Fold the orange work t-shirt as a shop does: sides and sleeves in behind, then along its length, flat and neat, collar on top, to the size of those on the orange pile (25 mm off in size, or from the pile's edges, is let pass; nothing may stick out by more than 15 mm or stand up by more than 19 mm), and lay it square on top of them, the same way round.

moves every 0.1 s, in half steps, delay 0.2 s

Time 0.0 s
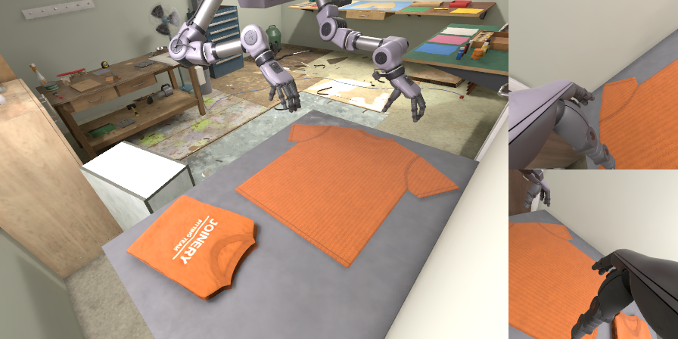C540 R517598456500600500571500430096t515488623i526605624m505606625r484606622l460602603e426562508 L628626469500600500429500570096t515512623i526395624m505394625r484394622l460398603e580569562

hold
B500497500
B500488500
B501476500
B501464500
B502454500
B502446500
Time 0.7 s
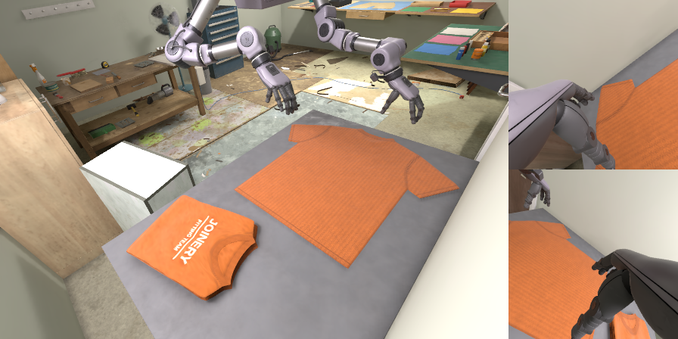C540 R511598449500600500571500430096t515488623i526605624m505606625r484606622l460602603e420563502 L622626462500600500429500570096t515512623i526395624m505394625r484394622l460398603e574569556

B502440500
B502436500
B502434500
B502433500
B502435500
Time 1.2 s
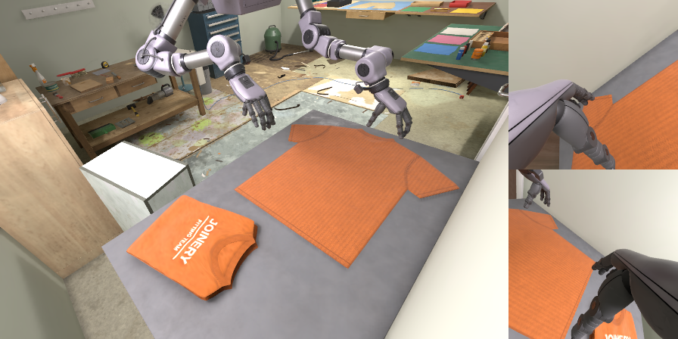C540 R491598429500600500571500430096t515488623i526605624m505606625r484606622l460602603e403562483 L603626441500600500429500570096t515512623i526395624m505394625r484394622l460398603e558569537

B502439500
B502447500
B501457500
B501467500
B501478500
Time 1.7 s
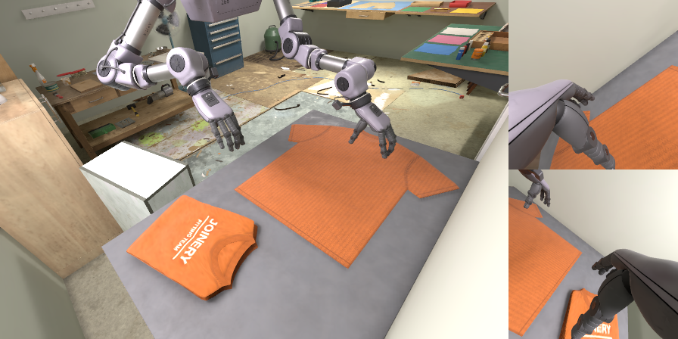C540 R469598405500600500571500430096t515488623i526605624m505606625r484606622l460602603e381562459 L581626418500600500429500570096t515512623i526395624m505394625r484394622l460398603e535569513

B501489500
hold
hold
hold
hold
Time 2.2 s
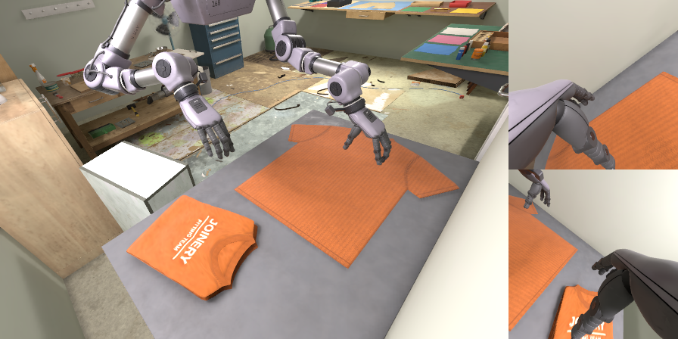C540 R464598399500600500571500430096t515488623i526605624m505606625r484606622l460602603e374562452 L576626412500600500429500570096t515512623i526395624m505394625r484394622l460398603e528569506

hold
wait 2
L505502503499498498500
L516506510496492495500
L529512520494488489500
L541516529491482484500
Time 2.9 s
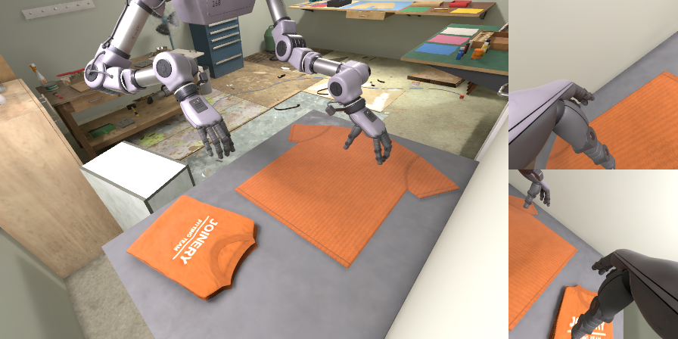C540 R464598399500600500571500430096t515488623i526605624m505606625r484606622l460602603e374562452 L576627412501600500428501570096t515512623i526395624m505394625r484394622l460398603e528569506

L552518538487478479500
L559518548483476474500
L565516559480476469500
L563512566477478465500
L552508572477482465500
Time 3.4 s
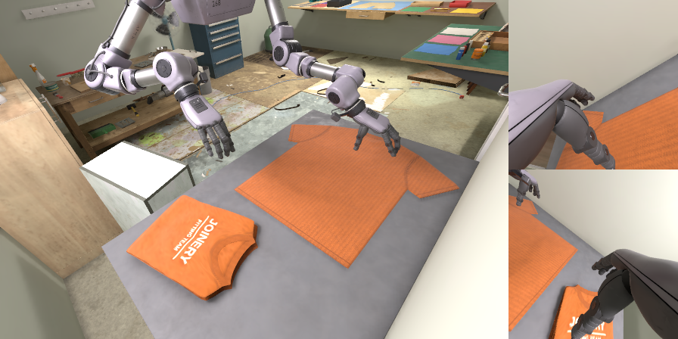C540 R464598399500600500571500430096t515488623i526605624m505606625r484606622l460602603e374562452 L592631424523597489418526552096t515512623i526395624m505394625r484394622l460398603e524577516

L536506575477488465500
L518508576477494467500
L501508582478500469500
L485506580478506471500
L473504582480514475500
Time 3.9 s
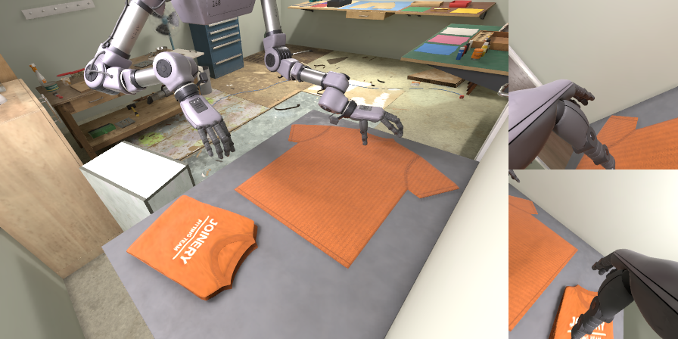C540 R464598399500600500571500430096t515488623i526605624m505606625r484606622l460602603e374562451 L601632441550583474425556536096t515512623i526395624m505394625r484394622l460398603e517584529

L458504580483522480500
L446504582489526487500
L433508582494530494500e433502582
L425512582500532500500e433494580
L420516586507534508500
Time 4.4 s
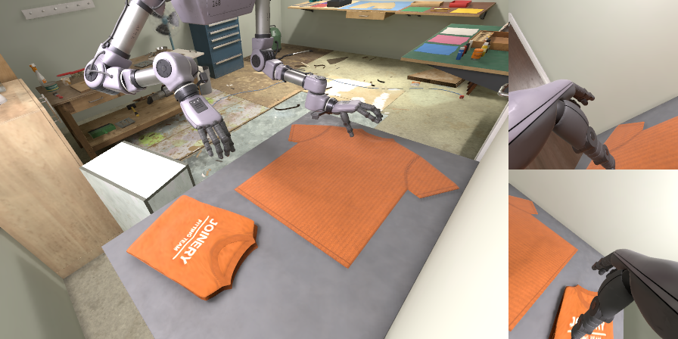C540 R464598399500600500571500430096t515488623i526605624m505606625r484606622l460602603e374562451 L591633461557568453444573538096t515512623i526395624m505394625r484394622l460398603e501589550

L416520593513532515500
L415522598519528521500
L421522601524520524500
L425520608529514526500
L430516612532510528500
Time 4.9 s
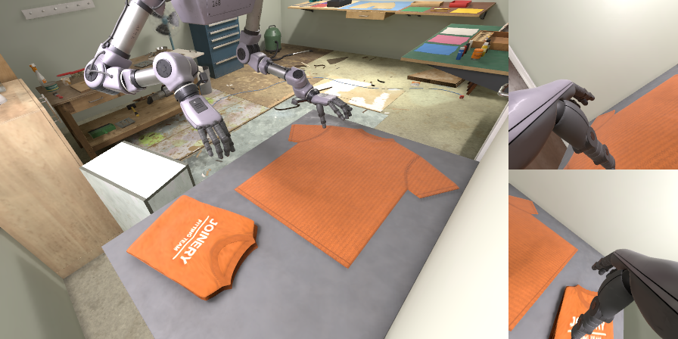C540 R464598399500600500571500430096t515488623i526605624m505606625r484606622l460602603e374562451 L566639488531581449449559563096t515512623i526395624m505394625r484394622l460398603e481584575

L440510609534504527500
L448504609535496525500
L458498599533492519500
L466492592530490516500
L472488584528488514500
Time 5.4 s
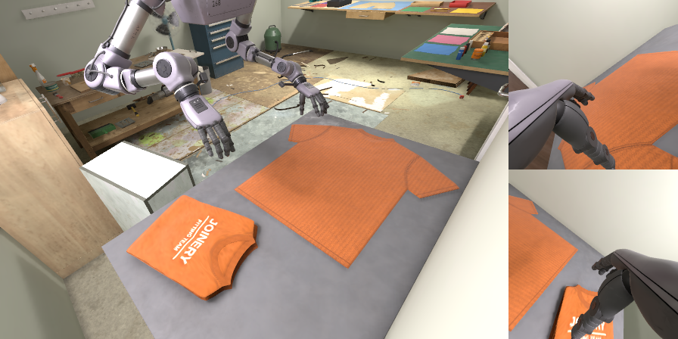C540 R464598399500600500571500430096t515488623i526605624m505606625r484606622l460602603e374562451 L549641518509597476440525576096t515512623i526395624m505394625r484394622l460398603e469573591

L479486574524486511500
L484486562521488508500
L490488547516490505500
L493490532511492503500
L495494518507496502500
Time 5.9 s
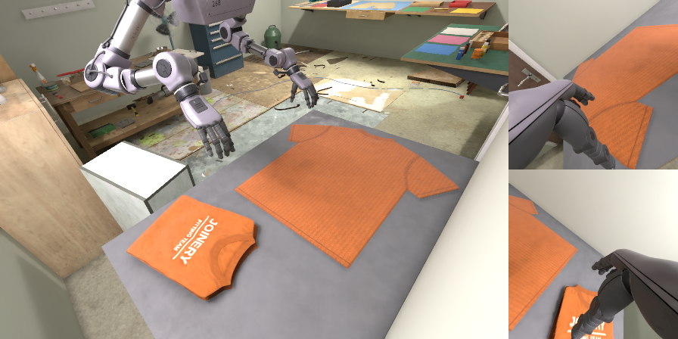C540 R464598399500600500571500430096t515488623i526605624m505606625r484606622l460602603e374562452 L543638536501600496431504572096t515512623i526395624m505394625r484394622l460398603e464566598

hold
L501500502502500499500
hold
hold
hold
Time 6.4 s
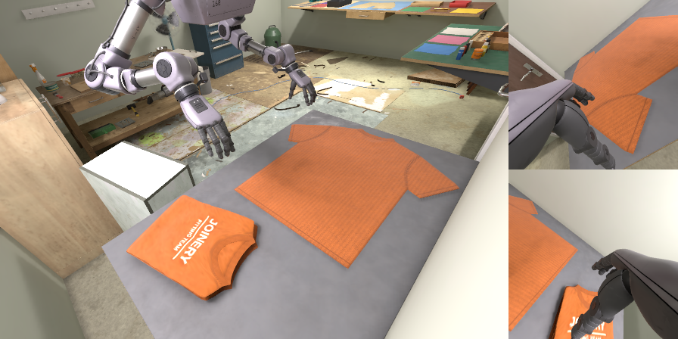C540 R464598399500600500571500430096t515488623i526605624m505606625r484606622l460602603e374562452 L542637540500600500429500570096t515512623i526395624m505394625r484394622l460398603e462564600

R500508500e500508500 L500506500e500508500
R500522500e500522500 L500522500e500522500
R500538500e501538502 L500538500e500536500
R500550500e505552509 L500550500e502544499
R500552500e507554510 L500552500e502546499
R500548500e504550507 L500548500e502544499
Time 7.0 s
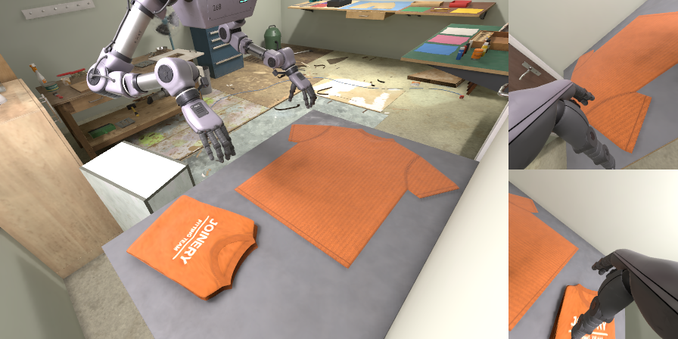C540 R464604399500600500571500430096t515488623i526605624m505606625r484606622l460602603e374570453 L542643540500600500429500570096t515512623i526395624m505394625r484394622l460398603e462570600

R500542500e501542502 L500542500e500542500
R500538500e499540496 L500538500e500540500
R500530500e491528486 L500530500e497540503
Re491512484 Le496524501
hold
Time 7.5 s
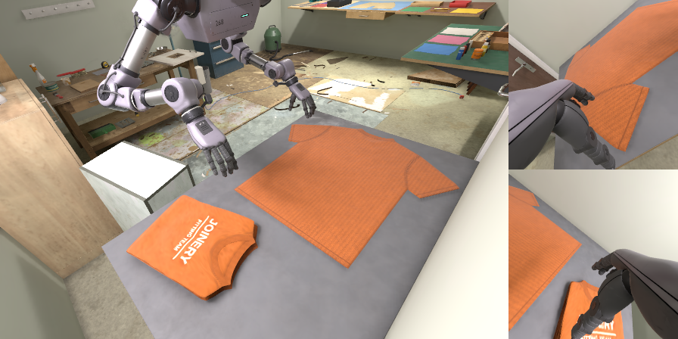C540 R464616399500600500571500430096t515488623i526605624m505606625r484606622l460602603e374581453 L542655540500600500429500570096t515512623i526395624m505394625r484394622l460398603e462582600

hold
hold
R500502500
R500502500t500502501i500499501m500498500r500498500l500499501 Lt500499501i500501501m500502500r500502500l500501501
R502512508t500505501i500495501m500495500r500495500l501496502 L500502500t500495501i500505501m500505500r500505500l501504502
